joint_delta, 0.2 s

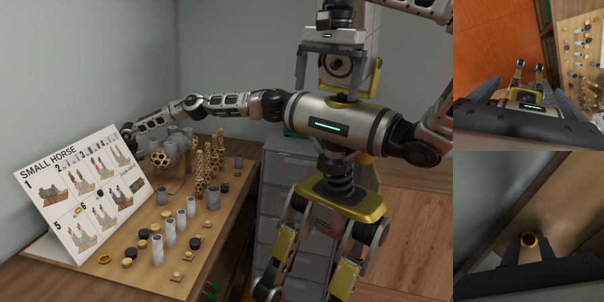R joints 73 70 -119 30 -61 58 54, 326 -736 15, -2 -18 -98, -99 11 0, 34. L joints 155 22 -100 91 -30 104 -109, 273 56 512, 0 0 -100, 0 -100 0, 110. Torso joints 395. Base. Camera 886 366 648, -66 -64 -40, -70 71 3

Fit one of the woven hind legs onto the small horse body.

R516509496514487504508497 L500500500501500500500500
